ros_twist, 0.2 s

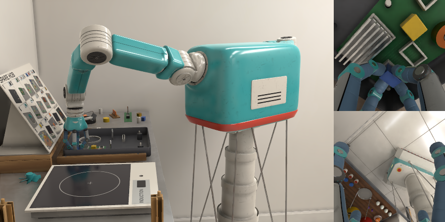R 390 -303 927, -1 1 -100, -93 37 1, 126, tips 0 -73 123, 72 0 123, 0 72 123, -72 0 123. L 282 576 835, 0 4 -100, -47 -88 -3, 10, tips 0 13 122, 16 0 122, 0 -11 122, -17 0 122. Base. Camera -974 1045 1296, 80 -56 -24, -58 -82 0

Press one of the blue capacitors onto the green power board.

right_twist: {linear: {x: 0.000, y: 0.000, z: 0.000}, angular: {x: 0.00, y: 0.00, z: 0.00}}
right_gripper: {position: 0.126}
right_thumb: {thumb_x: 0.000, thumb_y: 0.000, thumb_z: 0.000}
right_index: {index_x: 0.000, index_y: 0.000, index_z: 0.000}
right_middle: {middle_x: 0.000, middle_y: 0.000, middle_z: 0.000}
right_ring: {ring_x: 0.000, ring_y: 0.000, ring_z: 0.000}
left_twist: {linear: {x: -0.002, y: -0.009, z: -0.002}, angular: {x: 0.30, y: -0.04, z: 0.00}}
left_gripper: {position: 0.000}
left_thumb: {thumb_x: 0.000, thumb_y: 0.000, thumb_z: 0.000}
left_index: {index_x: 0.000, index_y: 0.000, index_z: 0.000}
left_middle: {middle_x: 0.000, middle_y: 0.000, middle_z: 0.000}
left_ring: {ring_x: 0.000, ring_y: 0.000, ring_z: 0.000}
cmd_vel: {linear: {x: 0.000, y: 0.000}, angular: {z: 0.00}}
